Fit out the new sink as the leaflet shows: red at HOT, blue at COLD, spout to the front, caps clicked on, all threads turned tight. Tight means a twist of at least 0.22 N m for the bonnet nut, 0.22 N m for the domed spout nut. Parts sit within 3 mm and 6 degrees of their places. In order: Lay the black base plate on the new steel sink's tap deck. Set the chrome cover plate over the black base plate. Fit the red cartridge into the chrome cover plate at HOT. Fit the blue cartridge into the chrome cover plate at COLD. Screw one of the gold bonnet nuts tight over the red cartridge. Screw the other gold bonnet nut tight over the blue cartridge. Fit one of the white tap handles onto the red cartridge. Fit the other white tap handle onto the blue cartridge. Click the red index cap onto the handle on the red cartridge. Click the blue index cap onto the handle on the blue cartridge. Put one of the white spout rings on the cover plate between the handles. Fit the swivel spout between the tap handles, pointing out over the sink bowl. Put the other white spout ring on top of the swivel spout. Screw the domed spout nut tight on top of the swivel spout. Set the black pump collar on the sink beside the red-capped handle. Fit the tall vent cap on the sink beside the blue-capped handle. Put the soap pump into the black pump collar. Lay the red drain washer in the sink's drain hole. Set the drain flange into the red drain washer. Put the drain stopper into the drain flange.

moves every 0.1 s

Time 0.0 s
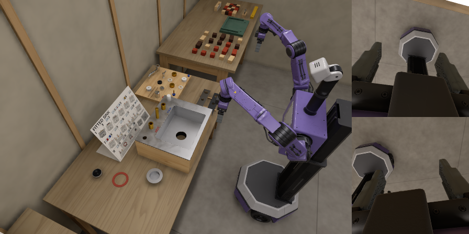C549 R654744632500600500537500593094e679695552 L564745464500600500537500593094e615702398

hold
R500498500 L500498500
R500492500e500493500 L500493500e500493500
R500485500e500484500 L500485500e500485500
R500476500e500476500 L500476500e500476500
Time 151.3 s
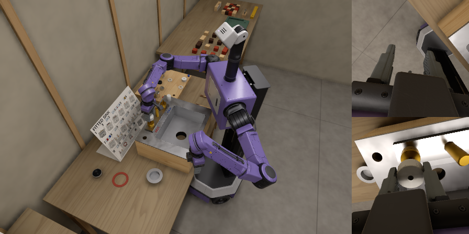C549 R461765476500600500540500592043e484720556 L523752386500600500480500598051e596735366

R500506500
R500506500
R500507500
R501509500e500508501
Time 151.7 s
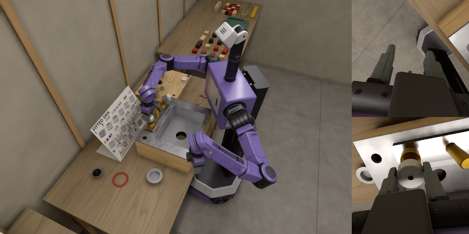C549 R461767476500600500540500592043e484722556 L523752386500600500480500598051e596735366

R501517501e499514501
R501524500
R500523500
R500517500
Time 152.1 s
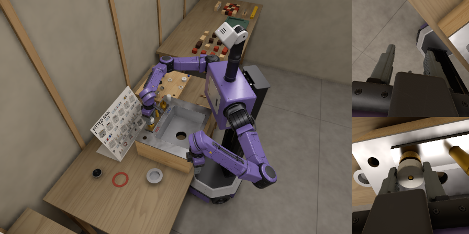C549 R461773476500600500540500592043e484726556 L523752386500600500480500598051e596734366

hold
hold
hold
hold
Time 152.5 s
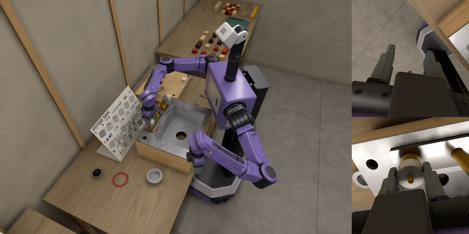C549 R461775476500600500540500592043e484727556 L523752386500600500480500598051e596735366

R500502500500500500515
hold
hold
hold
R500496501
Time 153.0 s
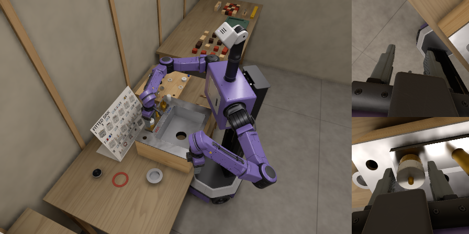C549 R461776476500600500540500592058e484727556 L523752386500600500480500598051e596735366

R500483502
R500468505
R500455513500501500500
R499449523500502500500
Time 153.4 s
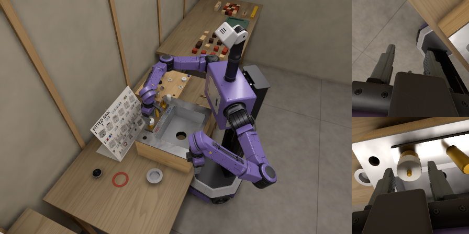C549 R461770477499600500540500592058e484723557 L523752386500600500480500598051e596734366

R499455537500503500500
R498466548500504500500
R497483560500505499500e509495552
R497497568501506499500e513504559
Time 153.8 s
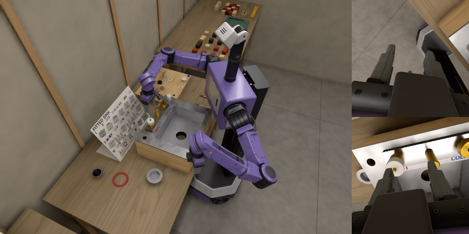C549 R460756490499600499543501590058e486716569 L523752386500600500480500598051e596735366

R497509572501506499500
R498516573501506500500
R500519572501506500500
R502521572501506500500
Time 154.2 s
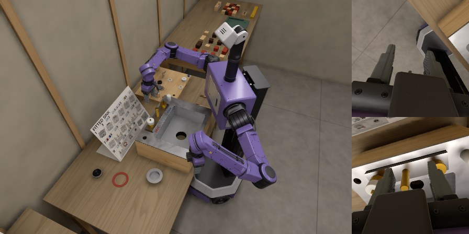C549 R459759513499600500549501587058e492719589 L523752386500600500480500598051e596735366

R504522572501506499500
R505523572500506499500e539514553
R508523572500506499500
R510523571500507499500
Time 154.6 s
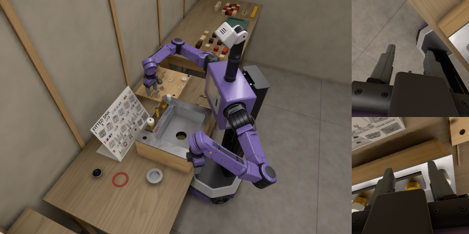C549 R460766536500600499555501584058e503723607 L523752386500600500480500598051e596735366

R513522571501507500500
R516522570501507500500
R520522569501506500500
R523523567501506499500
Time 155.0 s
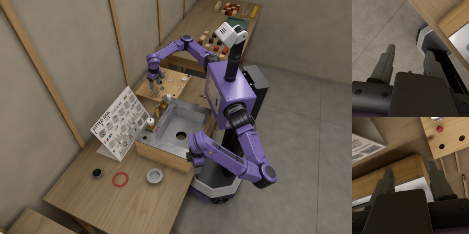C549 R464773558499600500561501579058e520725621 L523752386500600500480500598051e596735366

R526522566501506499500
R529522564500507499500
R533522563500507500500
R536522561500507500500
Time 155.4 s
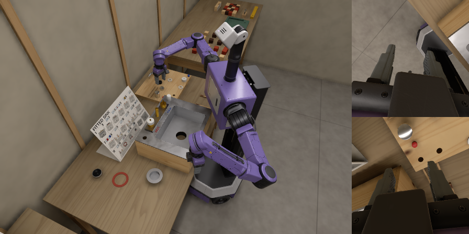C549 R472780579500600499566501575058e541725629 L523752386500600500480500598051e596735366

R540521559501506500500e569495506
R543521556501506500500e567492501
R546521554501506500500
R547521552500506499500
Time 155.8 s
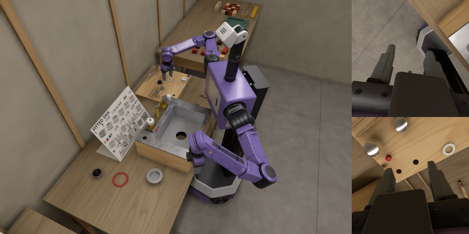C549 R485787598499600500571501570058e563724630 L523752386500600500480500598051e596734366

R548523551500506499500
R548524551500506499500
R548526550500506500500
R547529549501506500500
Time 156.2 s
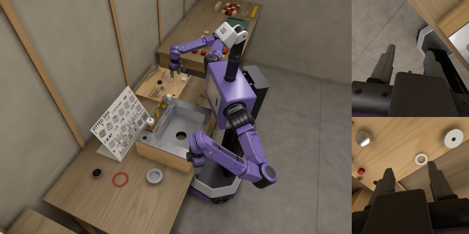C549 R500795615500600499576501565058e582722626 L523752386500600500480500598051e596734366

R545533547501505500500
R541538543501505500500
R532538534
R522536523500503500500
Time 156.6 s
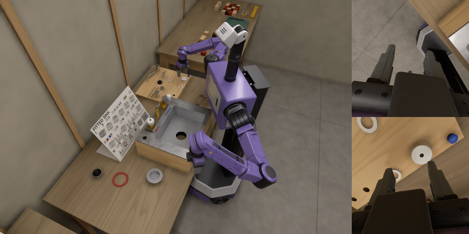C549 R513806629499600500579500561058e592722621 L523752386500600500480500598051e596734366

R511525512
hold
hold
hold
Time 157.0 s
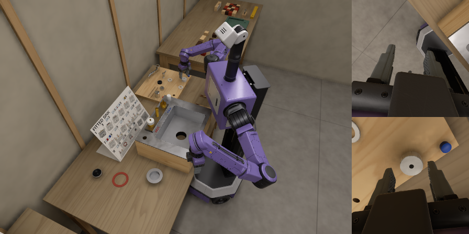C549 R516813632499600500580501560058e593724621 L523752386500600500480500598051e596734366

hold
hold
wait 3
R500510500
R500520500
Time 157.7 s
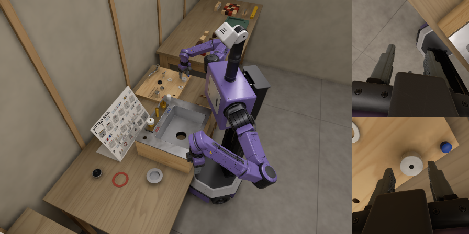C549 R516814632499600500580500560058e592724621 L523752386500600500480500598051e596734366

R500527500500500499500
R500527500
R500519500
hold
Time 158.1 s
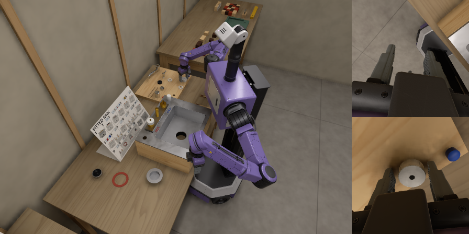C549 R516822632500600500580500560058e589727623 L523752386500600500480500598051e596734366

hold
hold
R500500500
R500500500500500500460
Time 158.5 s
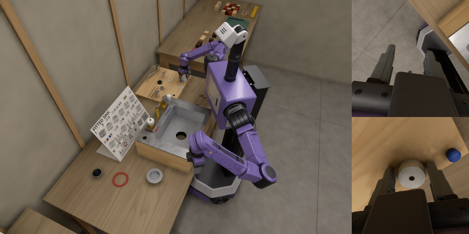C549 R516822632500600500580500560057e589727623 L523752386500600500480500598051e596734366

R500500500500500500460
R500500500500500500460
R500500500500500500490
R499493498500500500490
R497480496500499500490
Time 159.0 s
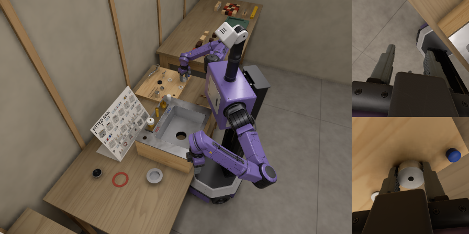C549 R516822632500600500580500560042e589727623 L523752386500600500480500598051e596734366

R492466488500498500500
R485457478500497500500
R477454466500495500500
R471457458500494500500
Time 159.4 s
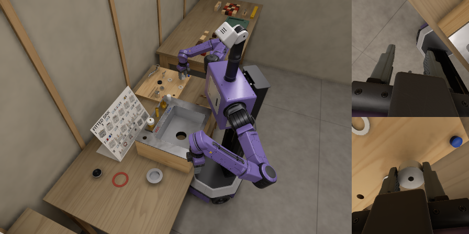C549 R512810626500600500578500562042e590723622 L523752386500600500480500598051e596734366

R466461453500493500500
R464466450500493500500
R464469448500492500500
R464471446500492500500
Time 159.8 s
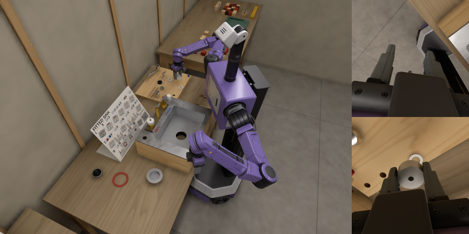C549 R502798611500600501573500568042e581722626 L523752386500600500480500598051e596734366

R465471445499492500500
R467471444499492500500
R469471443499492500500
R472471442500492500500
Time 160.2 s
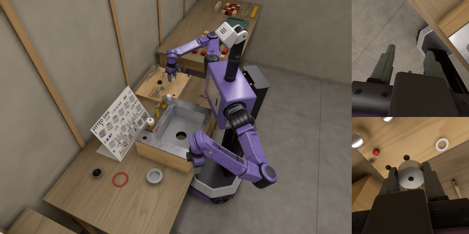C549 R491789593500600500567500574042e565724630 L523752386500600500480500598051e596734366

R475471440500492500500
R477471439500492500500
R480471438499492500500
R483471438499492500500
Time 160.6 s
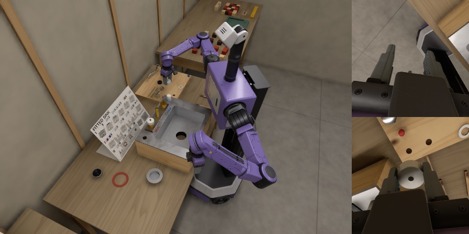C549 R483780573500600501560499580042e545725630 L523752386500600500480500598051e596734366

R486471437499492500500
R489471436500492500500
R492472435500492500500e436495472
R494472435500492500500e438495467
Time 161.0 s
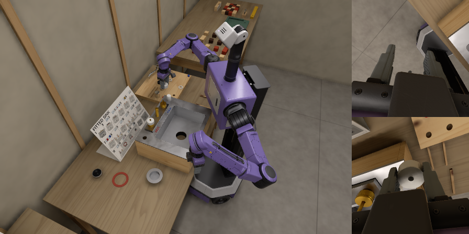C549 R480770553500600501553499585042e524724623 L523752386500600500480500598051e596734366

R496474434499492500500
R497476434499492500500
R498481435499492501500
R498487438499492501500
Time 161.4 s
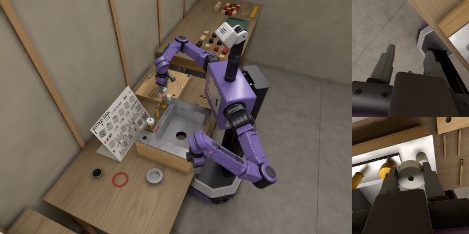C549 R479762532500600501545499589042e506722610 L523752386500600500480500598051e596734366

R498497449499494501500
R498507464499496500500
R499511479e487508483
R499509491
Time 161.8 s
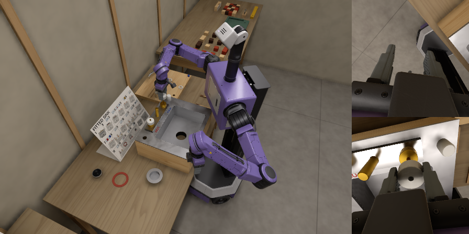C549 R478763518500600500540499592042e497721599 L523752386500600500480500598051e596735366

R500505497500499500500
R500502500
hold
hold
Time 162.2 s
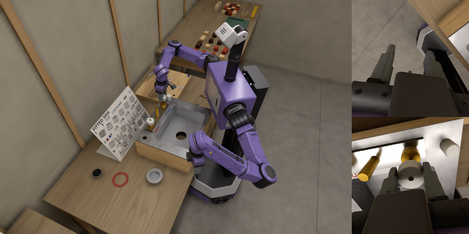C549 R478764517500600500539500592042e496722598 L523752386500600500480500598051e596735366

R499502501
R499504502
R499505502
R500506501
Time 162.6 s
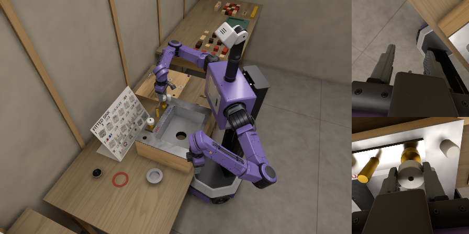C549 R478765518500600501539499592042e497722598 L523752386500600500480500598051e596735366

R500506501
R500506500
R500506500
R500508500
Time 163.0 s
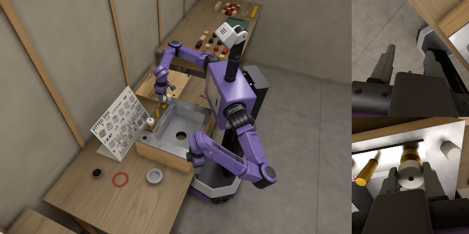C549 R478767518500600501539499592042e497723598 L523752386500600500480500598051e596735366

R500517500
R500524500
R500524500
R500517501
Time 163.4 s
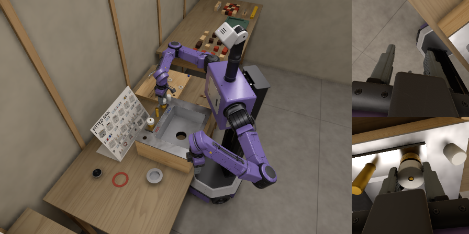C549 R478773518500600501539499592042e497726599 L523752386500600500480500598051e596735366

R500508501499500501500
hold
R500501500
hold
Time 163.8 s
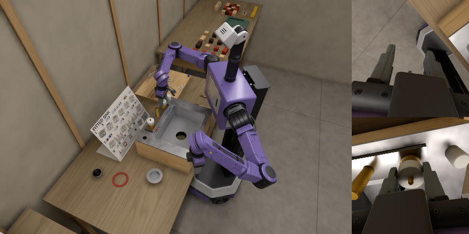C549 R478775518500600500539500592042e497727599 L523752386500600500480500598051e596735366

hold
R500501500500500500516
hold
hold
hold
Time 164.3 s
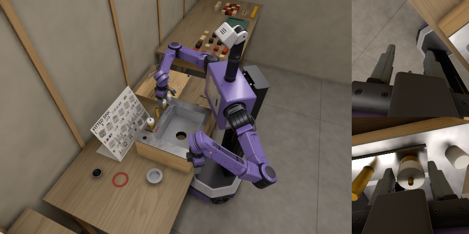C549 R478775518500600500539500592058e497727599 L523752386500600500480500598051e596735366

R500492501
R500478502
R500466508
R500461515500501500500
